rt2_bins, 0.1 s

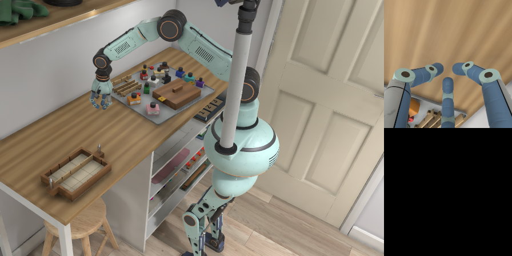R 576 225 77, 7 0 -100, 100 -3 7, 17, tips 0 -16 146, 14 8 146, -14 8 146. Base. Camera -471 1288 1115, 37 -71 -60, -83 -54 13

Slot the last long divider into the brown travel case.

0 139 107 128 128 126 127 225 128 128 128 128 128 128 128 128 128 128 128 128
